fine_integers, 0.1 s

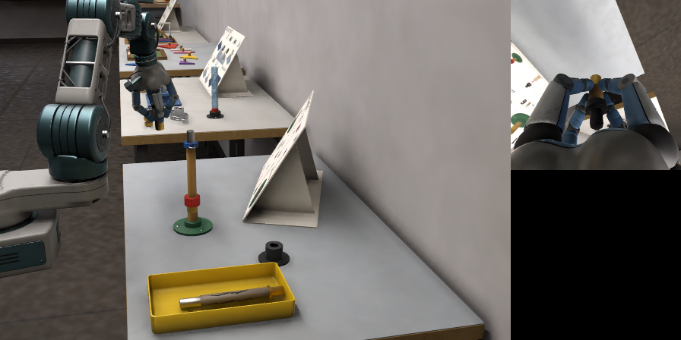R 500 404 224, 19 18 -96, 2 98 19, 20, tips 0 -19 157, 19 0 158, 0 20 157, -20 0 157. Base. Camera 107 -1155 642, 38 86 -35, 91 -40 1
49960,40383,22357,548,29361,2731,1983,0,-1877,15724,1904,0,15763,0,2006,15721,-1994,0,15688,0,0,0

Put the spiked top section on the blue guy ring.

49939,39126,27640,942,29417,2655,533,0,-901,15246,318,0,14976,0,421,14930,-619,0,15006,-1,3,0
